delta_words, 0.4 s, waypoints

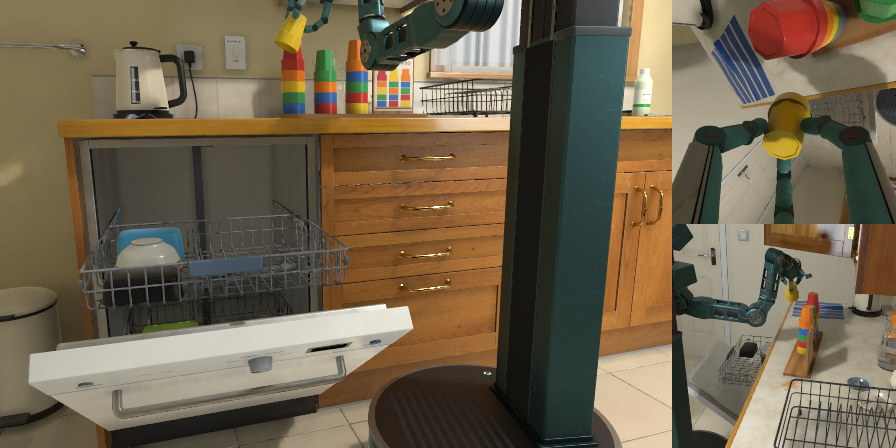R -96 -274 1391, -56 80 -21, 72 34 -61, 44, tips 0 -30 152, 27 16 152, -25 15 152. Base. Camera 890, 0 19 98, 100 1 0

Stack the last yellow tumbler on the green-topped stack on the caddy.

R right 38 up 69 away 76 tipnear 2 cw 14 tipright 7 close 15t500510497i486492495m513492494 B500500500
